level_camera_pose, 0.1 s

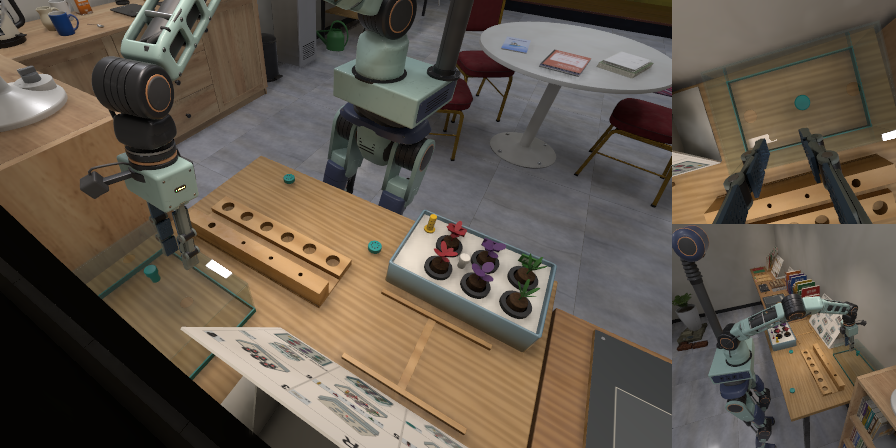R -267 471 373, -7 99 -13, -83 1 55, 44. Camera 644, 2 73 69, 100 -3 0
R433618343493599487417501555044

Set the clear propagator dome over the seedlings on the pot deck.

R423617340491599486417500555044
